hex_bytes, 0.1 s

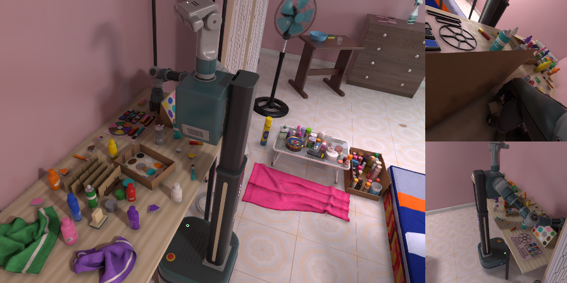R -218 973 1500, 1 100 -1, 15 -1 -99, 23, tips 15 20 125, 15 73 126, 6 43 74, -10 40 66, -22 39 59. Base. Camera 988, 5 61 79, 100 -9 0

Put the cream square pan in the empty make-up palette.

7FF7FF7F8800800800DA38008008008007EE800800800800800800800800800800800800800
